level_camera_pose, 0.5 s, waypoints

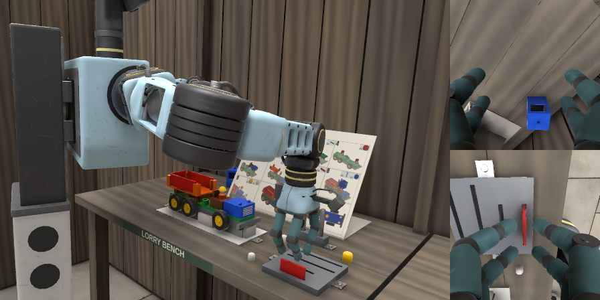R 153 316 681, 0 100 0, -68 0 -74, 16, tips 19 -16 131, 19 16 131, -19 16 131, -19 -16 131. L -104 228 1353, 0 100 0, 11 0 99, 87, tips 18 52 131, 19 -52 131, -19 -51 131, -19 52 132. Base. Camera 389, 1 18 98, 100 -4 0
R538579420500600500432500426016t500500500i500500500m500500500r500500500 L474557588500600500511500599087t500500500i500500500m500500500r500500500 B500500500

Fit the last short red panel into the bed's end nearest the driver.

R538587420500600500433500426016m500501500r500499500
